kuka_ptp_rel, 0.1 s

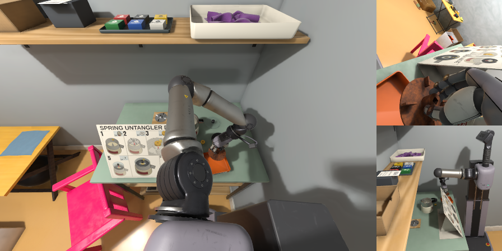R joints 127 74 -102 115 -106 97 -26, -70 -376 130, 1 0 -100, 95 32 1, 13, tips 12 27 104, 21 52 105, 4 52 106, -9 36 47. Torso joints 827. Base. Head -86 52. Camera 54 -78 694, 5 -62 -78, -100 -7 0

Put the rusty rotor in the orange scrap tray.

PTP_REL {A1 0.47, A2 1.18, A3 1.31, A4 -0.99, A5 0.77, A6 -1.61, A7 0.19}
GRIP(0.1)
